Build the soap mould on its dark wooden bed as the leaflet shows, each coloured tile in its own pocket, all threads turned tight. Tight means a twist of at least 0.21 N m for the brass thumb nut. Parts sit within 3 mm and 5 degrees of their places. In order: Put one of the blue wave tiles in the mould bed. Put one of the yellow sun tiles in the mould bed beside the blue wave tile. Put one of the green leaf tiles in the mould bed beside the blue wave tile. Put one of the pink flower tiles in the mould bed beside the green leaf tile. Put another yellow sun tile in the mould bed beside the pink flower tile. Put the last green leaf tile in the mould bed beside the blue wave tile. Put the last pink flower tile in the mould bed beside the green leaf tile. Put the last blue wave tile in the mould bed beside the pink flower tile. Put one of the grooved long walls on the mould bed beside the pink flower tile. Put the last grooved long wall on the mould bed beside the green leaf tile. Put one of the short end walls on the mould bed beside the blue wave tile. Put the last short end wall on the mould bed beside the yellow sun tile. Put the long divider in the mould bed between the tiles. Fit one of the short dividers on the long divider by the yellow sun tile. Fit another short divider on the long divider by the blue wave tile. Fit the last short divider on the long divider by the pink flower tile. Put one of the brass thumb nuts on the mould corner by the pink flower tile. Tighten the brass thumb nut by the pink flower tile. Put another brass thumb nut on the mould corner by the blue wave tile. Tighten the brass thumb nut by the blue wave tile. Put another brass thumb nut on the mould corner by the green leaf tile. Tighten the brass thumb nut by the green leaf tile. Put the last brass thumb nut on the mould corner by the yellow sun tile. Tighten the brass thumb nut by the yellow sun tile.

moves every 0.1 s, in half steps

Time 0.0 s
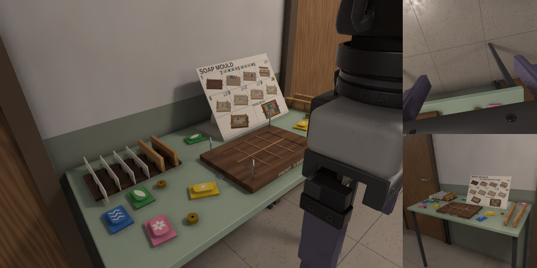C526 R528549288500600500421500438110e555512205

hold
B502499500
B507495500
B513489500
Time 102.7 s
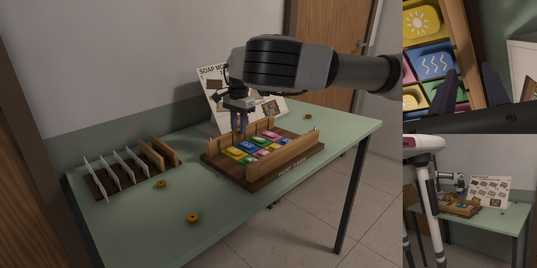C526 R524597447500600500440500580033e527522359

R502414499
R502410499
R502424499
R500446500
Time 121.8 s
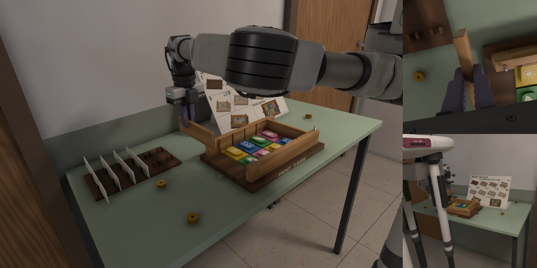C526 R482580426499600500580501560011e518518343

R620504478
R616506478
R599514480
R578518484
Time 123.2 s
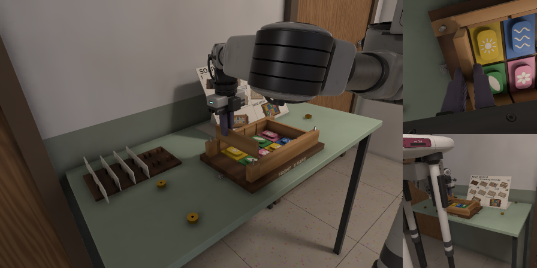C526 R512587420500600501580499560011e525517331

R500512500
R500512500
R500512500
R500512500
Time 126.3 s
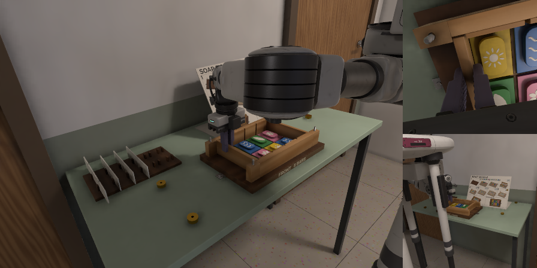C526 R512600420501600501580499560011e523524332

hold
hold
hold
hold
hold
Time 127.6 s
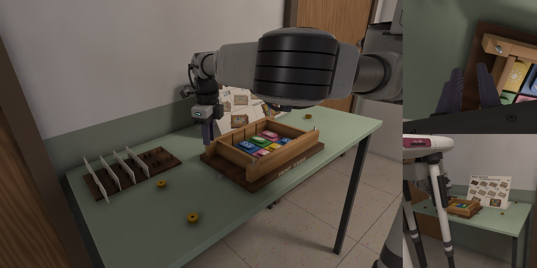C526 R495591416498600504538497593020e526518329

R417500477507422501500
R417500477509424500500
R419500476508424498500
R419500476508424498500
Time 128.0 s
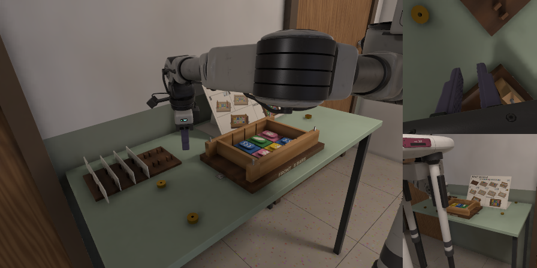C526 R480591411496600507489492599020e526519330

R417500477508424498500e490512510
R417500477508424498500
R417500477510424497500
R417498477511424496500
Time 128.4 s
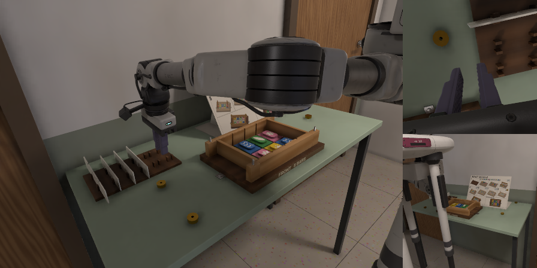C526 R460591406493599511433488573020e523521332

R419498476511424496500
R419500476511424494500
R417500477511424494500
R417500477512426493500
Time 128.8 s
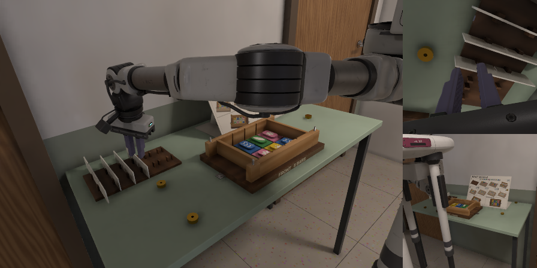C526 R443591401491599514404488525020e519524338

R417500477512426493500
R419500476514426492500
R421504477513428491500
R425508480513432491500
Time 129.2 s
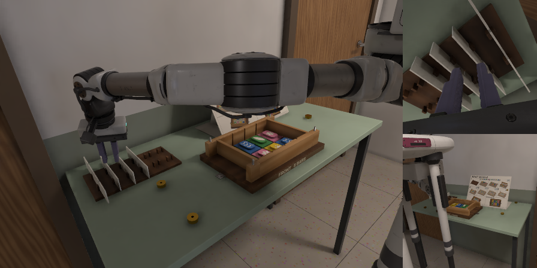C526 R425591396488598518405494471020e514527348

R437518485510442492500
R454526487509456495500
R473528492505474497500
R486524496
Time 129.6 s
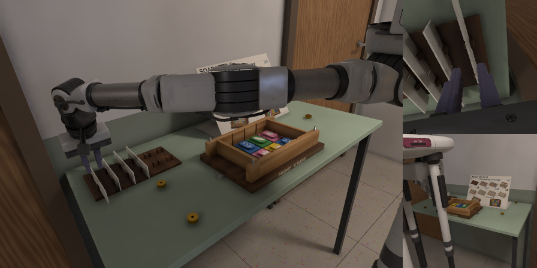C526 R415594393487597520419501442020e510533359

R496514500500498500500
hold
hold
hold
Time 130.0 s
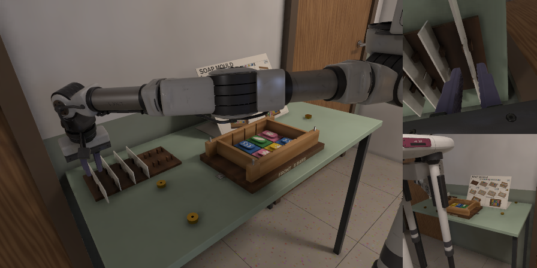C526 R414597393487597520420501440020e510534360

R500508500498500501500
R500518500
R500526500498500501500
R500530500
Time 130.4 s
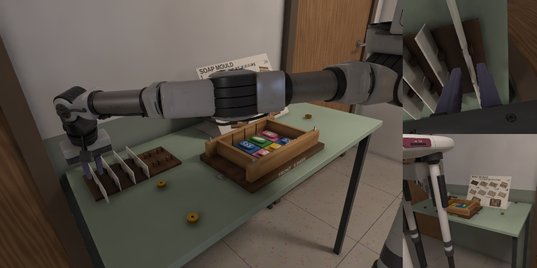C526 R414599393486597519420501440020e510536360

R500524500498500501500
R500518500
R500508500499498503500
hold
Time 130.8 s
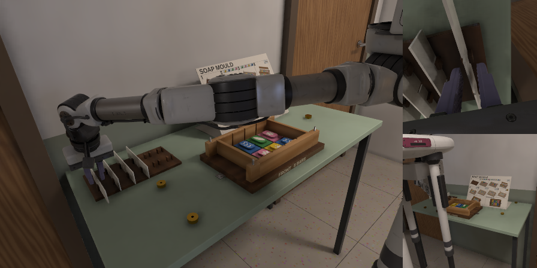C526 R414604393485597518420499440020e510537359

R500498500500500500500
R501500502500502500480
hold
R499500498
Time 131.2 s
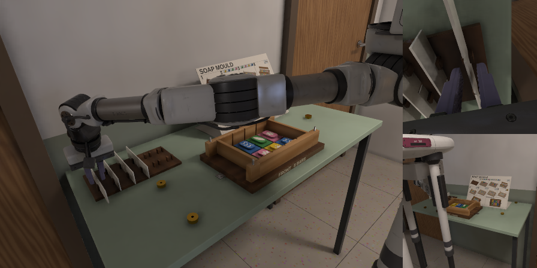C526 R415604393485597518420499440020e510537359

hold
hold
hold
hold
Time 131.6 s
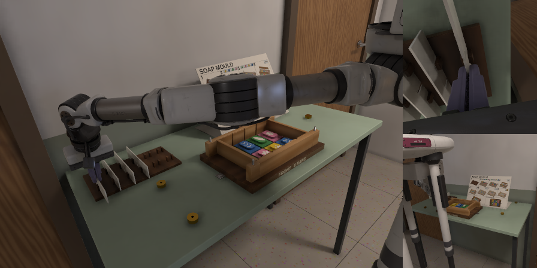C526 R414604393485597518420499440002e510537359

hold
R500484500
R501464502
R505428502500502500500
R516404505499506498500
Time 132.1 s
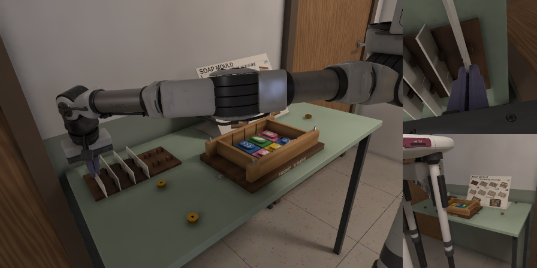C526 R415597394485597518420499440002e510533358

R545398512497516499500
R573412521495526498500
R600440528495536498500
R617470534495544496500
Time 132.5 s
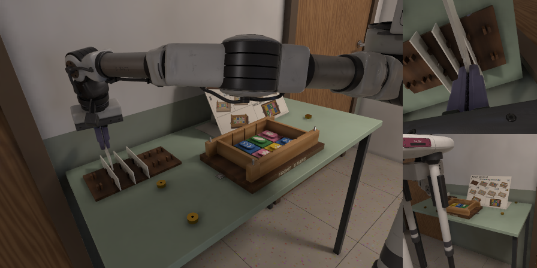C526 R429579397488598517411497455002e516520346

R626492534495546496500e539478433
R627500535495548496500
R627502535498548496500
R628502537498548496500
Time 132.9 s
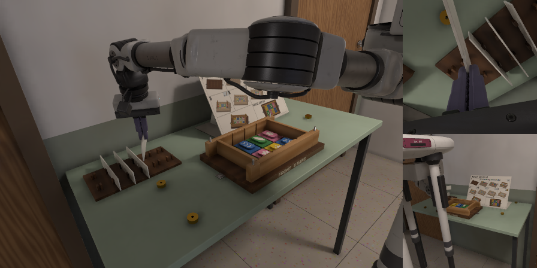C526 R455578404496598517401498487002e524515334

R628500537500548496500
R628502537500548496500
R627502535500548496500
R627502535500548496500e514506479
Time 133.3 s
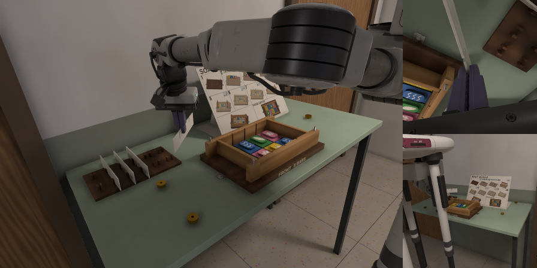C526 R482578412503599516402500521002e529512327

R625500536502548495500
R626500538504546495500
R628502537504546495500
R628502537504548495500
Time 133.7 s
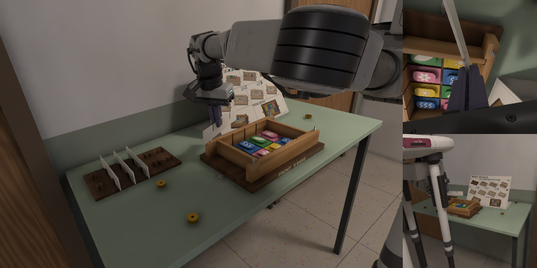C526 R508578419511598515415501552002e531513325

R622506536507546496500
R615512535507542496500
R593524529506534494500e480526513
R570532523504526495500e478530514
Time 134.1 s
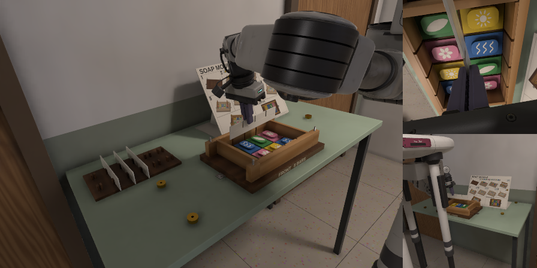C526 R529579425517597515432501573002e528516327

R539534513504516498500
R517528507
R505516502502502499500
hold
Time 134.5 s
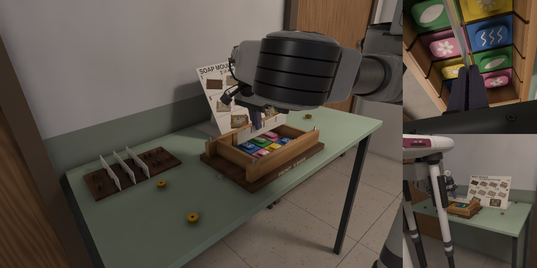C526 R537586427520597515440500580002e526519329

hold
hold
R500502500
R498508501
R498512501
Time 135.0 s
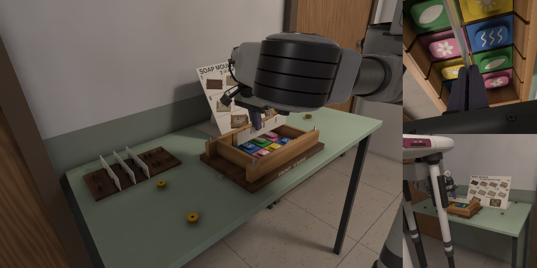C526 R537587427520597515440500580002e526520329

R499512503
R499510503
R500510500
R500512500
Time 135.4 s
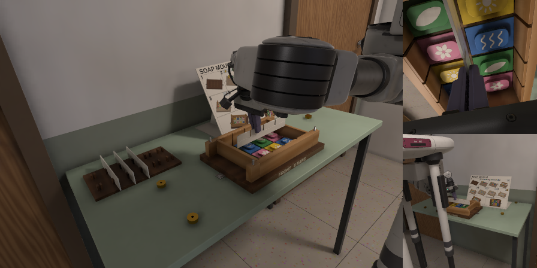C526 R537589428520597515440500580002e526521329

R500512500
R500512500
R500512500
R500512500
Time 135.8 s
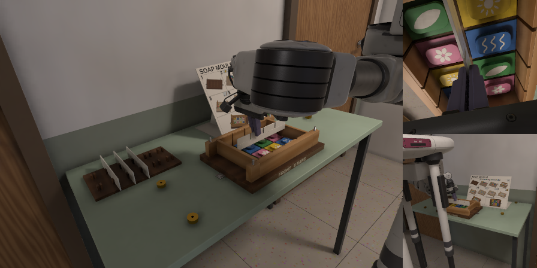C526 R537592428520597515440500580002e525522329

R500512500
R500512500
R500512500
R500512500
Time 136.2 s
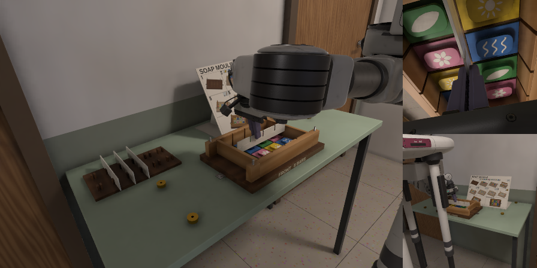C526 R537594428520597515440500580002e525523330

R500512500
R500510500
R500510500
R500512500
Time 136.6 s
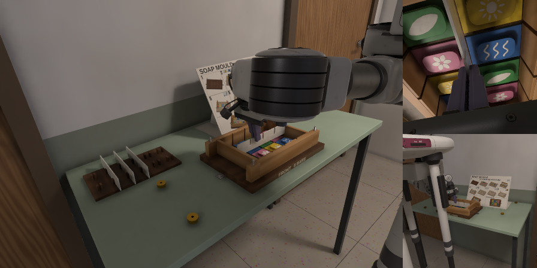C526 R537597428520597515440500580002e524524330

R500512500
R500512500
R500512500
R500512500
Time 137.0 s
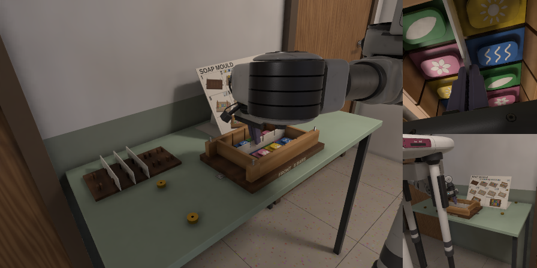C526 R537599428520597515440500580002e524525330

R500512500
R500510500
R500506500
R500500500
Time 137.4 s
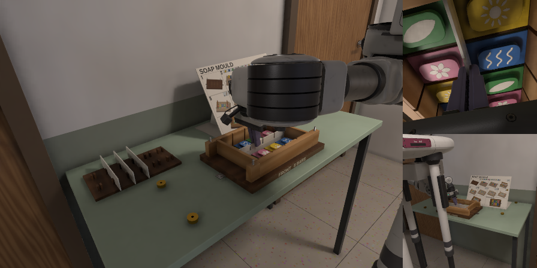C526 R537601428520597515440500580002e524526330

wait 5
R500500500500500500518
hold
hold
hold
hold
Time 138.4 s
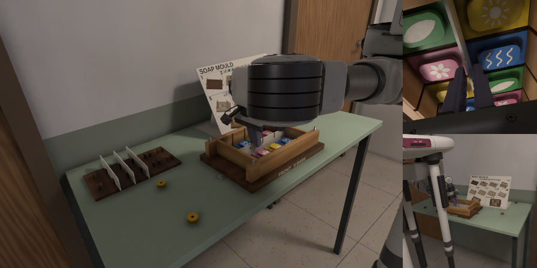C526 R537601428520597515440500580018e524526330

hold
hold
hold
R500482500
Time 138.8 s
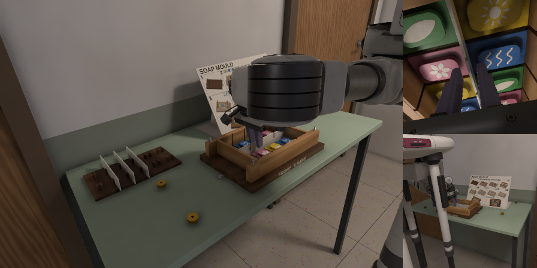C526 R537601428520597515440500580020e524526330

R495464498500498500500
R465456490496486500500
R428458480490472499500
R397470474487460498500
